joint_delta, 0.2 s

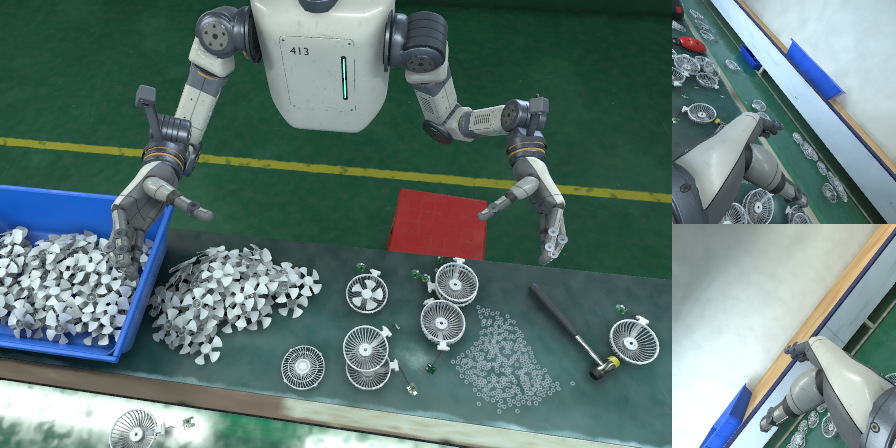R joints 29 26 -9 130 13 -56 110, 522 -129 455, 66 74 8, 74 -67 8, 96, tips 15 -12 123, 21 106 124, 4 106 125, -13 107 122, -28 104 102. L joints -14 12 58 139 59 -68 65, 369 364 293, 82 -51 -25, -51 -86 9, 96, tips 15 12 123, 21 -106 124, 4 -106 125, -13 -107 122, -28 -104 102. Torso joints 560. Camera 797 164 1006, -50 -12 -86, -14 99 -5

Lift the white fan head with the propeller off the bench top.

R495480504458470628486500 L467512410491448547472500
